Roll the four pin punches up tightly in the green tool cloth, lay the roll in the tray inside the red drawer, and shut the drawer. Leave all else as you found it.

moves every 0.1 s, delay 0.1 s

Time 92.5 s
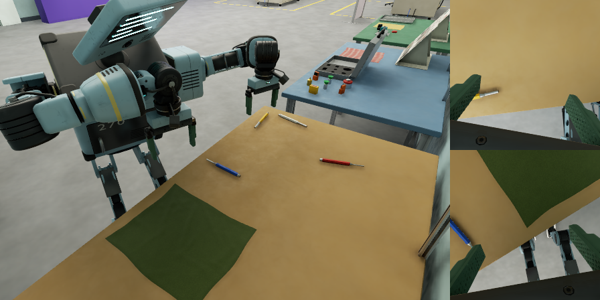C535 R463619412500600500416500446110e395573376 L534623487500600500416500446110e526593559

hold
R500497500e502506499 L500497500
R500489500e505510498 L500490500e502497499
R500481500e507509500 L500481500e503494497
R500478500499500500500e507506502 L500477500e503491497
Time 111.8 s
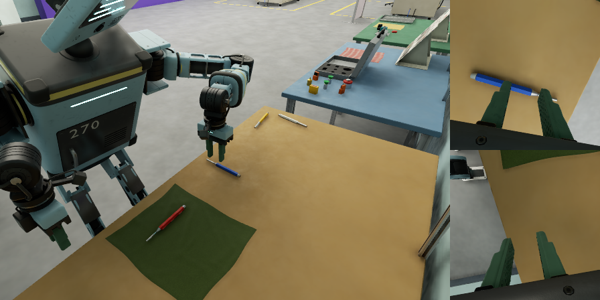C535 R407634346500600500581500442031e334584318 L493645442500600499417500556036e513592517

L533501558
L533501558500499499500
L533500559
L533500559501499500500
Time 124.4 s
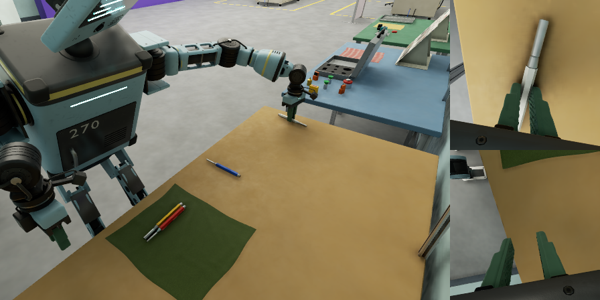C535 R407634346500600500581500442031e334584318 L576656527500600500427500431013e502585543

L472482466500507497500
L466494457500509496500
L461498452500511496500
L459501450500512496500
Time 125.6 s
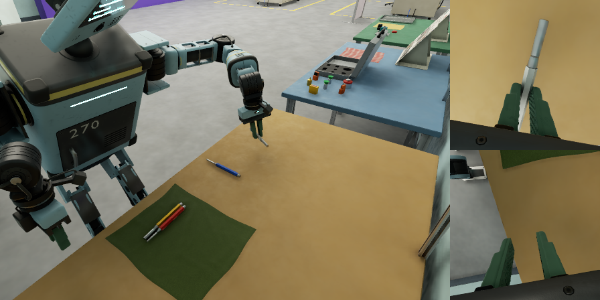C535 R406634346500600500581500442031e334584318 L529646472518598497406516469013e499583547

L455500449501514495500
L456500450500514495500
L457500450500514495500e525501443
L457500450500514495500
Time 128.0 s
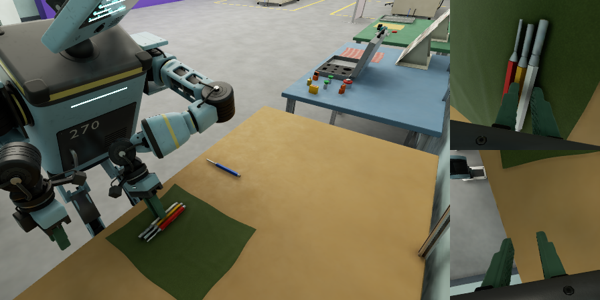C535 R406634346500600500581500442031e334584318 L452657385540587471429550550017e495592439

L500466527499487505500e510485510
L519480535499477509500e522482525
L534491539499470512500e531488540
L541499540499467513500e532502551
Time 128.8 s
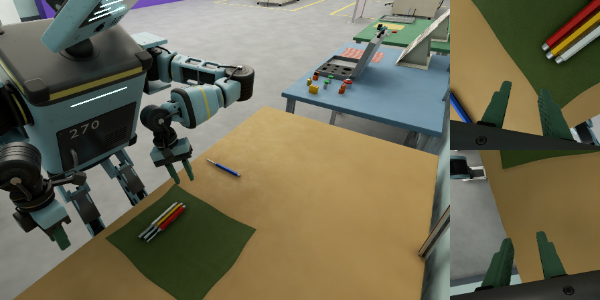C535 R406634346500600500581500442031e334584318 L470644412528595491404528490036e512588468

L542502539499466512500
L541502538498467513500
L541501537498467513500
L539501535499469512500
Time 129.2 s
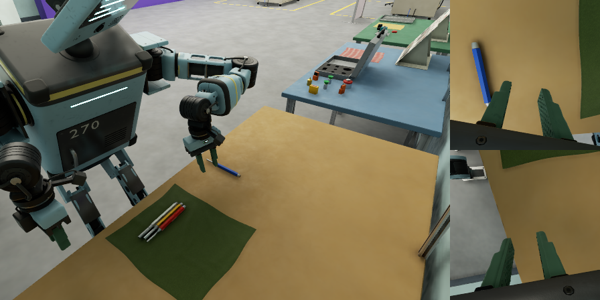C535 R406634346500600500581500442031e334584318 L488645428511599500418509444036e517589497

L524501522499480507500
hold
L500500500
hold
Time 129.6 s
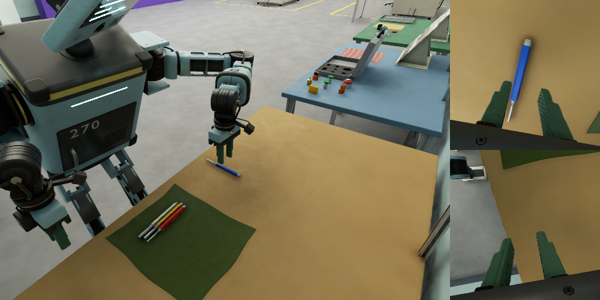C535 R406634346500600500581500442031e334584318 L499646438500600499438499422036e515589514

L500503501
L500518505
L500533508
L500533507
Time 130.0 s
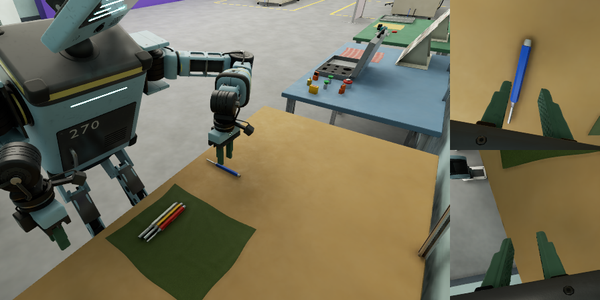C535 R406634346500600500581500442031e334584318 L499648438500600500437500422036e514590514

L501523503500501500500
L500512501
hold
hold
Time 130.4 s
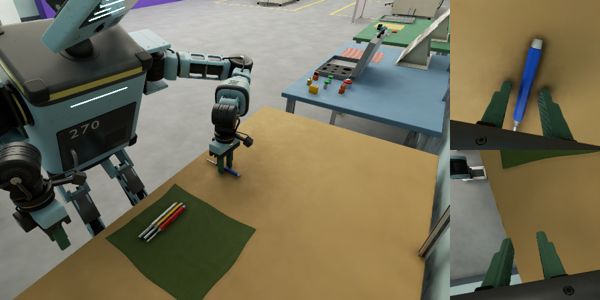C535 R406634346500600500581500442031e334584318 L499659440500600500437500422036e513595516

L500499500500500500464
hold
hold
hold
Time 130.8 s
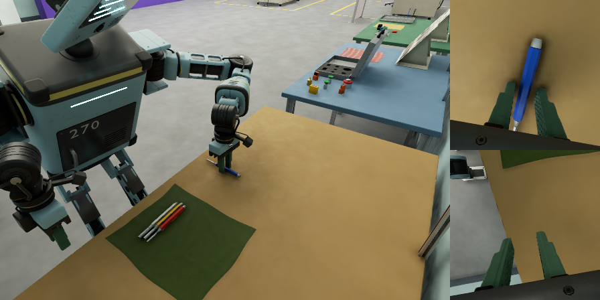C535 R406634346500600500581500442031e334584318 L499659440500600500437500423019e513595516

hold
hold
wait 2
L498478497500501500500
L494459491500505500500
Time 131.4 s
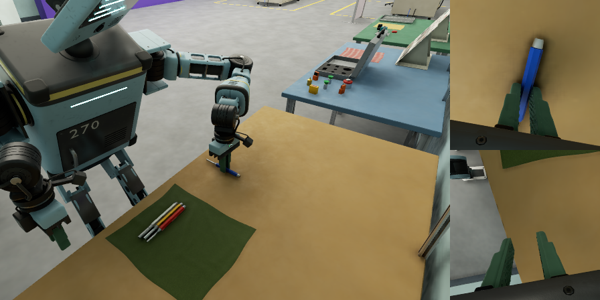C535 R406634346500600500581500442031e334584318 L499658440500600500437500423013e513595516

L482463476500517500500
L469482462500529500500
L463494452500535500500e506501438
L461499449500537500500e501501433
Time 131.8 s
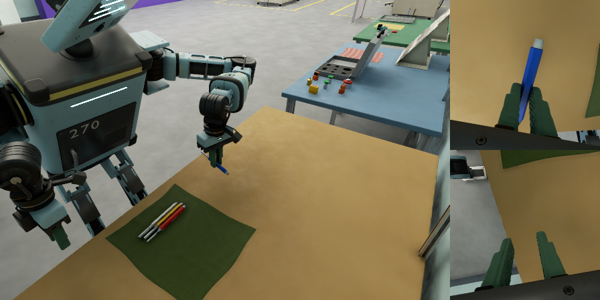C535 R406634346500600500581500442031e334584318 L489646429500600500416500445013e516592505

L460501450500537500500e495502433
L459501450500537500500e490502435
L460501450499537500500e484502436
L461501450499537500500e480500440
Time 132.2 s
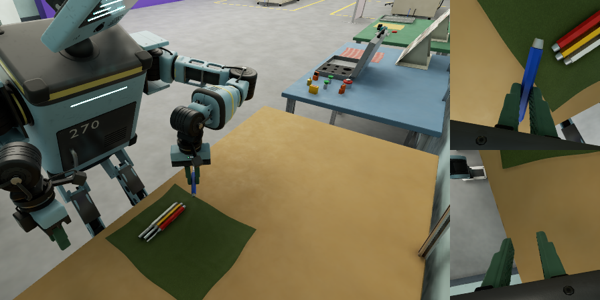C535 R406634346500600500581500442031e334584318 L472646407500600501400500497013e514592475

L460501450499537500500e475500442
L462502452500535500500e471500446
L470513463500528500500e475505461
L481522476499518500500e482510477
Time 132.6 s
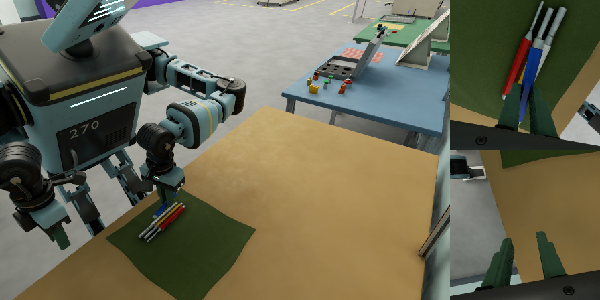C535 R406634346500600500581500442031e334584318 L457647389500600501410500543013e504592450

L492522489499509500500e491511491
L498515497499503500510
L500507500500500500504
L500502501
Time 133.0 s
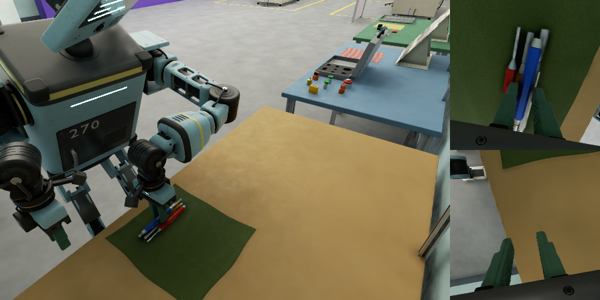C535 R406634346500600500581500442031e334584318 L452655382500600500419500559022e498596444

hold
hold
hold
hold
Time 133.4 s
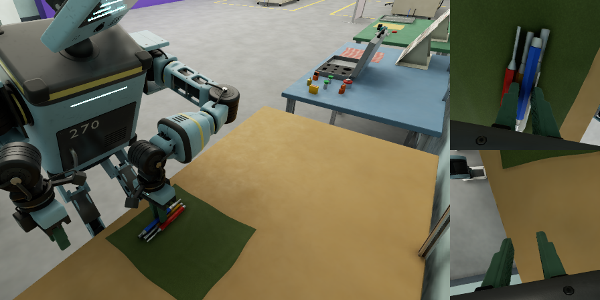C535 R406634346500600500581500442031e334584318 L452655382500600500419500558017e498596444

R510508517 L500484506500500500513
R521516535 L500470514
R526520543 L501476528
R525520543 L501491541500500501500
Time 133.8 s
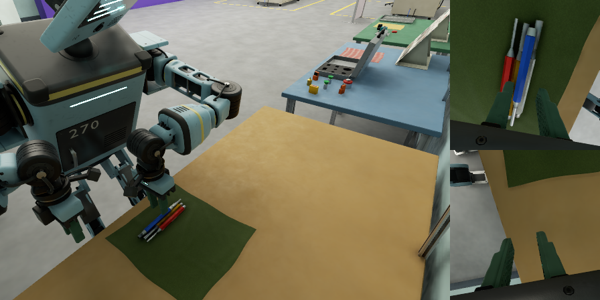C535 R412639356500600500581500442031e342586317 L452648386500600500419500559030e500594445

R524519543 L500499547e520500532
R522517540 L500500548e518499532
R514511524 L500500548e515499531
R505504508 L500500544
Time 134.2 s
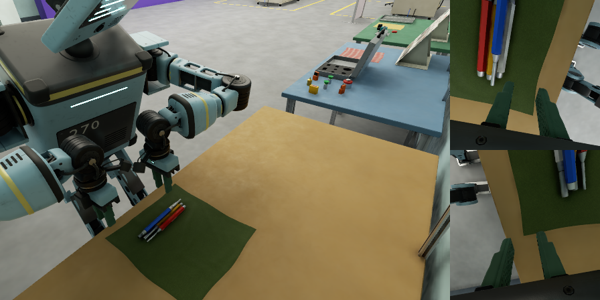C535 R421646371500600500581500442031e365593318 L452647404500600500419500558030e508593458

L499500527
L499500510
hold
hold
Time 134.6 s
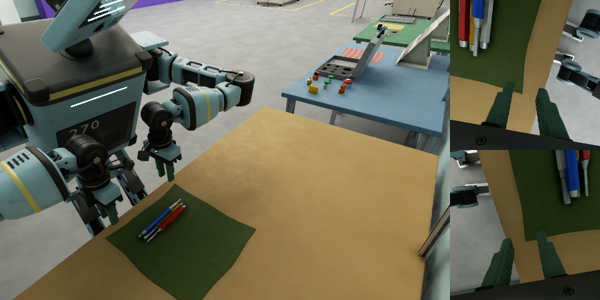C535 R422647374500600500581500442031e367594319 L452647416500600500419500558030e511593466

R500509500 L501509499
R500518499 L502518498
R501522499 L503523498
R501520499 L503521498
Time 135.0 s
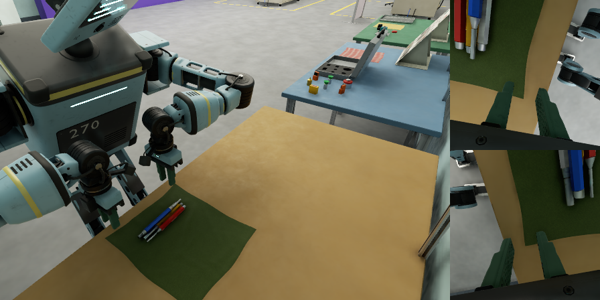C535 R422652373500600500581500442031e367596319 L453652416500600500419500558030e511595466

R501516499 L501516499
R500512500 L500512500
R500510500 L500510500
R500509500 L500509500
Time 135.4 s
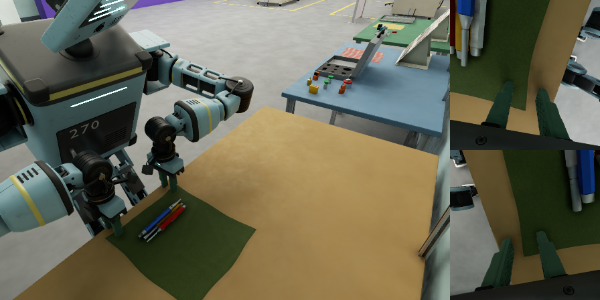C535 R422658373500600500581500442031e366600320 L453658415500600500419500558030e510599467

R500505500
L500504501
hold
hold
R501502500e501497499
